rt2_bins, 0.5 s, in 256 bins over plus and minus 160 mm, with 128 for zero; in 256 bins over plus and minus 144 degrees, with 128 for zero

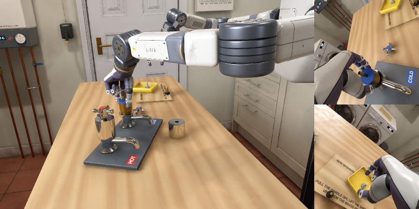R 611 -207 152, 0 0 -100, 96 29 0, 25, tips 15 19 125, 15 74 125, 7 44 74, -10 41 66, -22 39 59. L 651 182 97, -1 1 -100, -65 76 1, 34, tips 14 -21 124, 24 -71 126, 6 -70 125, -10 -40 62, -20 -39 55. Base. Camera 412 912 368, 17 -92 -35, -99 -16 -4

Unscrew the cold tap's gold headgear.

0 128 128 128 128 128 128 188 128 128 128 128 128 128 128 128 128 128 128 128 128 128 128 128 128 128 128 128 166 203 128 128 128 128 128 128 128 128 128 128 128 126 128 128 126 128 128 128
